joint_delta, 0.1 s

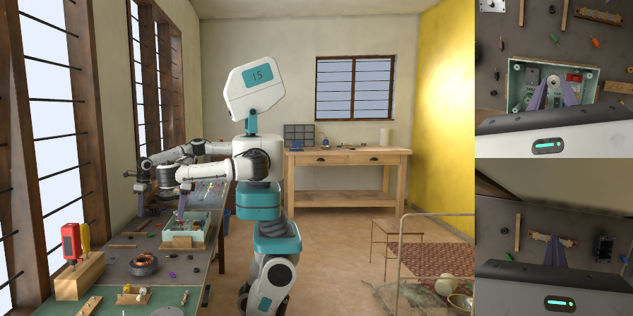R joints 92 13 -106 55 95 -72 41, 629 -113 65, 14 1 -99, 2 -100 0, 0. L joints 86 12 -89 108 75 -96 111, 400 2 99, 20 6 -98, 28 -96 0, 33. Torso joints 368. Base. Camera 43 1364 576, 6 -99 -15, -100 -6 -2

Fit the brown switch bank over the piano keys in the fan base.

L488501489503485508505467 B500500500
